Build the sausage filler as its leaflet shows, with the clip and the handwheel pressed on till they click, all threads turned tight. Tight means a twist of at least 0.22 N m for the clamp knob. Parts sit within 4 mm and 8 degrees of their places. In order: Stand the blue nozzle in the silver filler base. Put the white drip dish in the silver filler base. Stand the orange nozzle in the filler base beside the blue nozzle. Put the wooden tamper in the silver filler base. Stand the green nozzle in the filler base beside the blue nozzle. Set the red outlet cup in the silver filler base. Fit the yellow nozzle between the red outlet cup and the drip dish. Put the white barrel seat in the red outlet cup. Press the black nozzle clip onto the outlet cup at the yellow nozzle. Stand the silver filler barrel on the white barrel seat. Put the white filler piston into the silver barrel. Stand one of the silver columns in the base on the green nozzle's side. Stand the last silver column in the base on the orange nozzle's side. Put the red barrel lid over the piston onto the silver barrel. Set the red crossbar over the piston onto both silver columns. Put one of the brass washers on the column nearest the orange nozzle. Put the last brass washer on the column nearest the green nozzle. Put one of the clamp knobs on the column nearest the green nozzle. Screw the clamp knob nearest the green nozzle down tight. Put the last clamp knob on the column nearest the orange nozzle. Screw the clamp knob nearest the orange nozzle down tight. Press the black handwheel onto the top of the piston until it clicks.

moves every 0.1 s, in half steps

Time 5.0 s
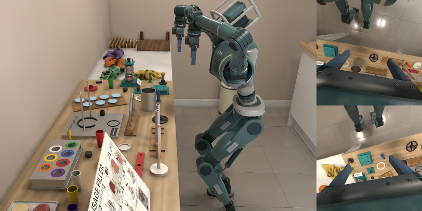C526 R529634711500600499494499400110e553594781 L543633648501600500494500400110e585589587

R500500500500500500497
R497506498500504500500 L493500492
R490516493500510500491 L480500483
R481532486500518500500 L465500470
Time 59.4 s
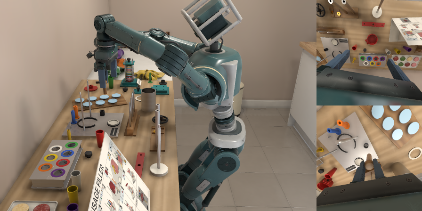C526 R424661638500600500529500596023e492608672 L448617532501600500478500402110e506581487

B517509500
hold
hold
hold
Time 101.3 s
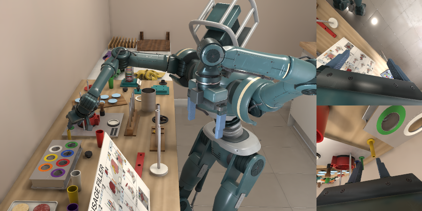C526 R399686570451575544433500425040e453618611 L530617445500600500552500415110e602581452

R496512485502476504500
R497508490502484504500e502492501
R499504494502490501500e501492498
R500502497
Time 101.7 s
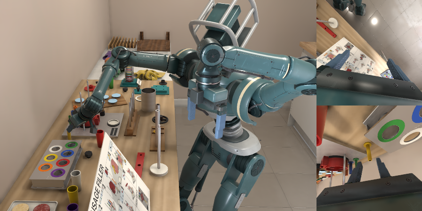C526 R399688567444573538444500417041e453617611 L530617445500600500552500415110e602581452

hold
hold
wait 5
R500502500
R500502500499498502500
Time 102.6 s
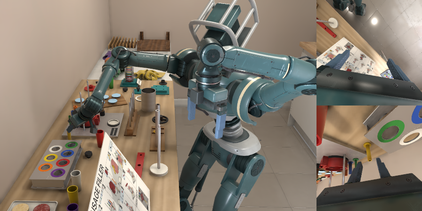C526 R399688567444574538444500417041e453617611 L530617445500600500552500415110e602581452

hold
R500500500
hold
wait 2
R495510504
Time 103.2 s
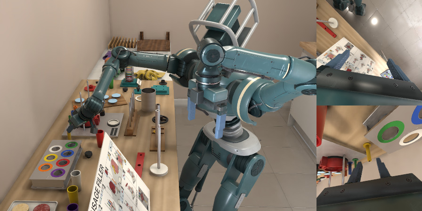C526 R399688567443573537445500416041e453617611 L530617445500600500552500415110e602581452

R489524509503500500500
R481536513
R475540517
R475536517
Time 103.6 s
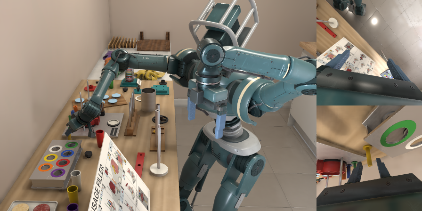C526 R395695570443573538445501416041e453621611 L530617445500600500552500415110e602581452

R478530516
R482522511
R487516508
hold
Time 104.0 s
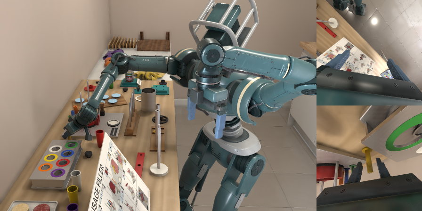C526 R391700573443573538445501416041e452624610 L530617445500600500552500415110e602581452

hold
R500500500500500500460
hold
hold
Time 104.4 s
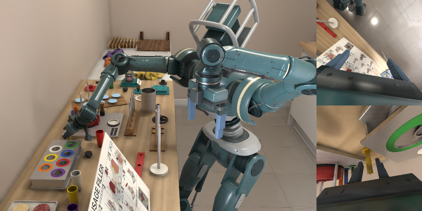C526 R391700573443573538445501416031e452624610 L530617445500600500552500415110e602581452

hold
hold
hold
hold
hold
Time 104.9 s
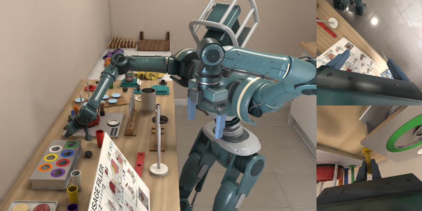C526 R391700573443573538445501416013e452624610 L530617445500600500552500415110e602581452

R500482500
R501462498498504499500
R506448495496512495500
R513444492494520491500
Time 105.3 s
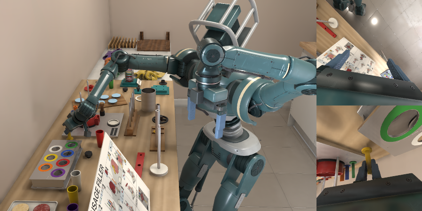C526 R391694572446574539442500418013e453621611 L530617445500600500552500415110e602581452

R517448487491528489500
R519460484488532486500
R520470483487534488500
R519476484487534488500
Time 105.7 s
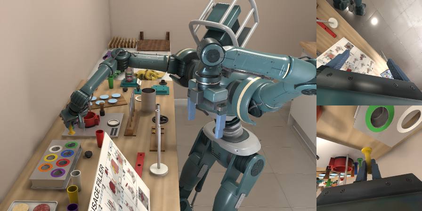C526 R395684569462582543425500433013e453618608 L530617445500600500552500415110e602581452

R517478483485534489500
R519480481485532489500
R520482480484534491500
R519482481484534491500
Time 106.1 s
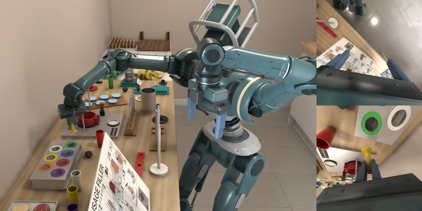C526 R399680565479589540411500454013e453618604 L530617445500600500552500415110e602581452

R519482481483534493500
R517482480482532494500
R517482480484534495500
R517482480482534497500
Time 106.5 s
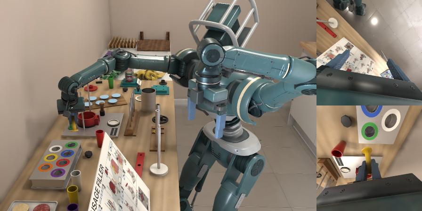C526 R403676561493595532403500477013e453618602 L530617445500600500552500415110e602581452

R517484477482534497500
R515486479481532499500
R515490479481532499500
R515492479480534500500
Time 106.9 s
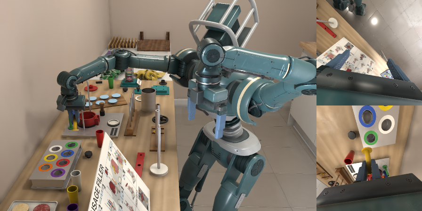C526 R407673556501598519400500502013e453617605 L530617445500600500552500415110e602581452

R514496478482534501500
R514498478482534504500
R514500478482534504500
R514498478482532504500
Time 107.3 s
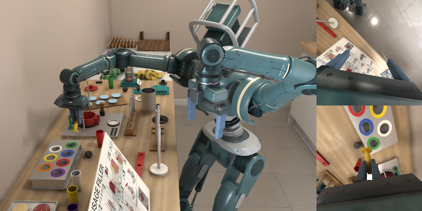C526 R410672551501600505404500527013e453617610 L530617445500600500552500415110e602581452

R510500480484528505500
R509502481486526505500e502494521
R510504483485528507500
R510502483484530508500
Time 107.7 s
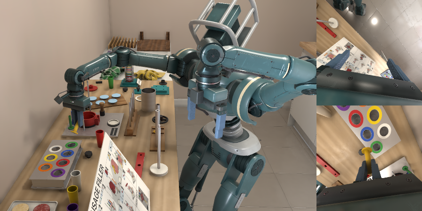C526 R412673547497600494412500547013e453617615 L530617445500600500552500415110e602581452

R510504480486532509500
R508504479486534509500
R510504480486534512500
R509504481485534514500
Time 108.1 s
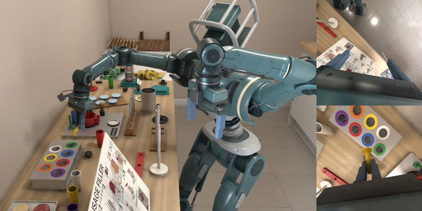C526 R414674543487598485426500567013e453617619 L530617445500600500552500415110e602581452

R509504481487534515500
R509504481488532513500
R509504481489532515500
R507504483491534516500
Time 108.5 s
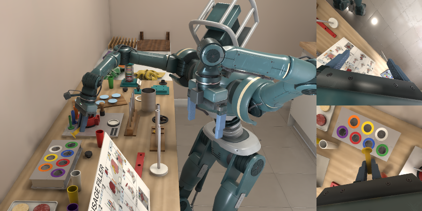C526 R416675539472594481444500583013e454617621 L530617445500600500552500415110e602581452

R507504483491534516500
R507504483491534516500
R509506484493534517500
R509506484494534518500e499490467
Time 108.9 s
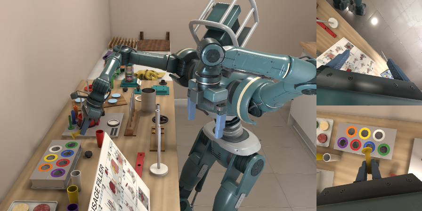C526 R417676536457589485467500594013e453616618 L530617445500600500552500415110e602581452

R508504486494534518500
R508502486496534519500
R509506487499534519500
R509506487499534519500
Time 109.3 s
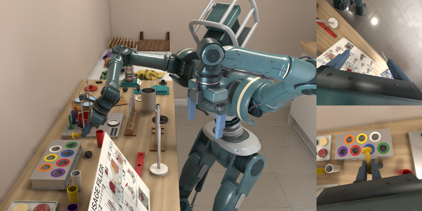C526 R419676533442581495491500600013e453615609 L530617445500600500552500415110e602581452

R509504487500534517500
R510504490500534517500
R511504491501532518500
R509504491503528517500
